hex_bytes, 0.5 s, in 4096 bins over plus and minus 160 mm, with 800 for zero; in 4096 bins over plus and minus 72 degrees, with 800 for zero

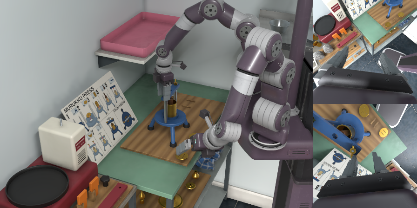R 30 990 1771, 0 100 1, 45 0 -89, 45. L 121 920 1258, -41 73 54, 91 26 33, 94. Base. Camera 1269, 0 50 86, 100 0 0

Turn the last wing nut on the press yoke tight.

96C6E07FF7F6802751829807805800800800800000800800800
